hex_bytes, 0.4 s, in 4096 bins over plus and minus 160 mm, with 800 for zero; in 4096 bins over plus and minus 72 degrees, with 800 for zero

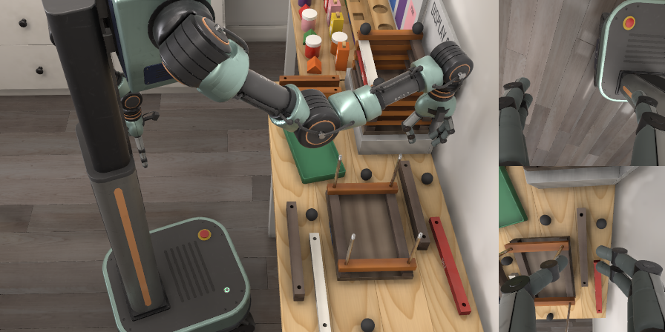R 429 1047 959, -1 100 0, 100 1 3, 36, tips 0 -27 145, 12 26 146, -12 26 147. L -352 1447 1280, 0 100 0, 36 0 -93, 126, tips 0 75 145, 12 -74 147, -12 -74 147. Base. Camera 2044, 1 77 64, 100 -1 0

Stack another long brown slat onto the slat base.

80A7FD856800800800B748008008008008008008008008008077FE7FA800800800000800800800800800800800800800800800800
